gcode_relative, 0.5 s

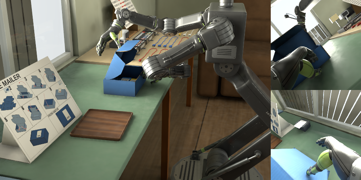R 611 -37 186, -28 54 -80, 96 19 -21, 96, tips 14 -10 123, 21 106 124, 4 106 125, -13 107 121, -27 102 104. L 395 -50 35, 61 -19 -77, -73 24 -64, 29, tips 15 -24 124, 21 -69 125, 4 -68 125, -13 -68 121, -27 -72 109. Base. Camera 54 1815 727, 20 -91 -37, -98 -22 -1

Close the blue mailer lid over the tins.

T1 G91 G1 X-25.4 Y2.3 Z-24.2 A-16.1 B5.9 C2.8 S96.0
T1 M100 (thumb) 0.4 -1.7 -2.4
T2 G91 G1 X0.0 Y0.0 Z0.0 A0.0 B0.0 C0.0 S30.1
T2 M100 (middle) 0.1 -0.9 -0.9
T2 M100 (ring) 0.3 -1.0 0.5
